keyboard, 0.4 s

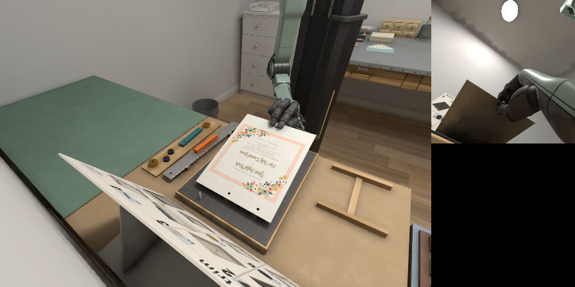R 173 360 535, -60 -3 -80, -2 -100 6, 0, tips 19 47 148, 31 62 150, 7 63 150, -13 51 68. Base. Camera 476, -2 62 78, 100 4 0

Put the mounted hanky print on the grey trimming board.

> f11 q1
